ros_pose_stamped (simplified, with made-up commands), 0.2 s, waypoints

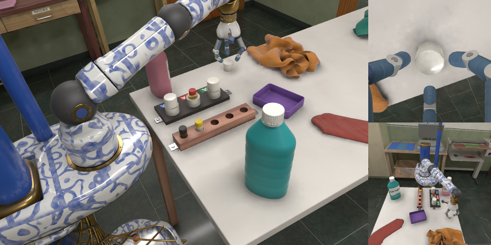R 663 221 59, 0 1 -100, -54 84 1, 54, tips 0 -35 146, 30 18 146, -30 18 146. Base. Camera 60 -683 669, 29 70 -65, 88 -47 -11
pose: {position: {x: 0.6626, y: 0.2210, z: 0.0587}, orientation: {x: -0.280, y: 0.960, z: 0.005, w: 0.000}}
gripper: {position: 0.0540}
thumb: {thumb_x: 0.0000, thumb_y: -0.0350, thumb_z: 0.1462}
index: {index_x: 0.0302, index_y: 0.0177, index_z: 0.1461}
middle: {middle_x: -0.0301, middle_y: 0.0178, middle_z: 0.1463}
base: {forward: 0.0000, left: 0.0000, turn_left: 0.000}

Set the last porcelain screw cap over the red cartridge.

pose: {position: {x: 0.6625, y: 0.2204, z: 0.0417}, orientation: {x: -0.280, y: 0.960, z: 0.005, w: 0.000}}
gripper: {position: 0.0541}
thumb: {thumb_x: 0.0000, thumb_y: -0.0344, thumb_z: 0.1461}
index: {index_x: 0.0304, index_y: 0.0173, index_z: 0.1460}
middle: {middle_x: -0.0296, middle_y: 0.0179, middle_z: 0.1463}
base: {forward: -0.0001, left: 0.0000, turn_left: 0.000}
